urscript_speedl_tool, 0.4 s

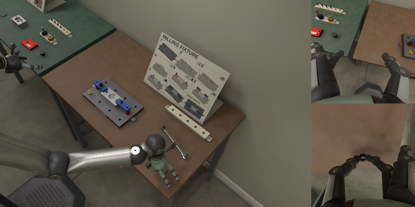R 14 1118 467, 6 100 2, 67 -3 -74, 13, tips 0 -17 145, 23 91 139, 0 14 147, -23 86 141. L -639 984 983, 42 64 64, 84 -1 -55, 97, tips 0 58 145, 23 -99 133, 0 -56 147, -23 -102 129. Base. Camera 1158, 0 81 59, 100 0 0

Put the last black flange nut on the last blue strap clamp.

speedl(in_tool([0.051, -0.193, -0.080, -0.08, 0.44, -0.03]), a=5) # right
rq_move(255) # right
set_thumb([0.000, 0.000, 0.000]) # right
set_index([0.000, -0.003, 0.001]) # right
set_middle([0.000, 0.000, 0.000]) # right
set_ring([0.000, 0.000, 0.000]) # right
speedl(in_tool([0.000, -0.001, 0.000, 0.00, 0.00, 0.00]), a=5) # left
rq_move(60) # left
set_thumb([0.000, 0.000, 0.000]) # left
set_index([0.000, 0.000, 0.000]) # left
set_middle([0.000, 0.000, 0.000]) # left
set_ring([0.000, 0.000, 0.000]) # left
set_base([0.000, 0.000, 0.000])
